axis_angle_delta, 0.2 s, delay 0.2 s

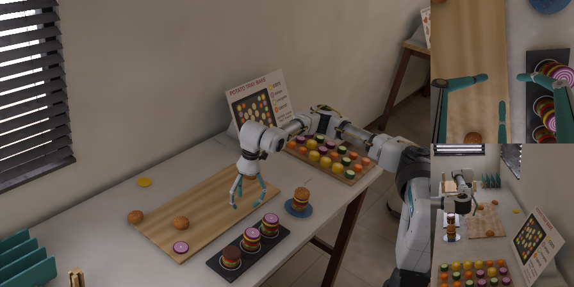R 585 -123 73, -1 0 -100, -49 87 0, 67, tips 0 -40 199, 34 20 199, -35 20 199. Base. Camera 436 1120 1113, 18 -82 -54, -96 -27 9

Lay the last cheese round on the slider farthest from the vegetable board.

position: 7.1 0.5 -3.0; rotation: 0.00 -0.03 -1.00 13.7; gripper: 6.7; thumb: 0.0 0.1 0.0; index: 0.0 0.0 0.0; middle: 0.0 0.1 0.0
base: 0.0 0.0 0.0
